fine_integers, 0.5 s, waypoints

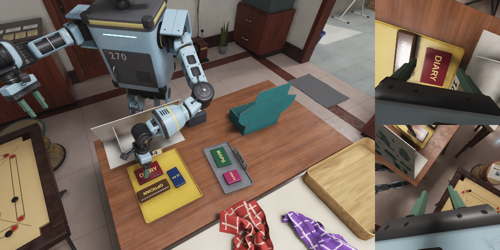R 540 -159 384, 12 26 -96, 99 0 13, 50. L 523 201 82, 14 -13 -98, -71 -70 -1, 99. Base. Camera 976 546 916, -66 -17 -73, -24 97 -2
54021,-15851,38420,-21130,-21483,-4194,4950,52344,20097,8215,28266,-11786,2847,9900,0,0,0

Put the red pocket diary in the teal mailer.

54017,-15850,38425,-21128,-21484,-4196,4951,52735,19330,1821,28172,-11976,2877,10300,-8,10,0
